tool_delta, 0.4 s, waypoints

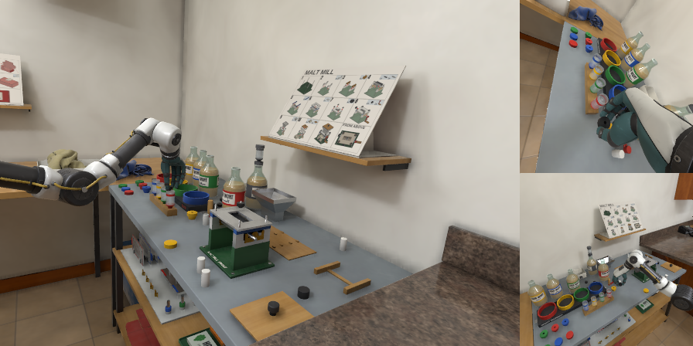R -310 330 1154, 0 100 -2, -7 2 100, 18, tips 15 28 124, 22 61 126, 4 63 125, -13 55 122, -28 57 109. Base. Camera 471, 2 22 98, 100 -8 0

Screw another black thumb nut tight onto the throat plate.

R411418458500500525485t501514496i499492497m501496499r500501500l500500500 B500500500
